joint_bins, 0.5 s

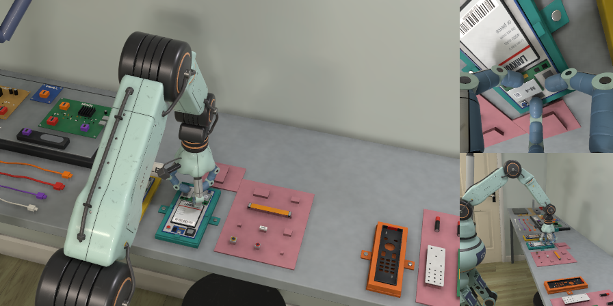R joints -17 40 96 -3 38 -25, 494 159 867, 0 0 -100, 70 71 -1, 31, tips 0 -26 133, 17 10 129, -22 12 133. Torso joints 290. Base. Camera -501 -532 1989, 66 40 -63, 54 -84 4

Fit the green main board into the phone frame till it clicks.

128 126 128 128 130 128 59 128 128 128 129 128 130 128 128 128 128 128 128 128
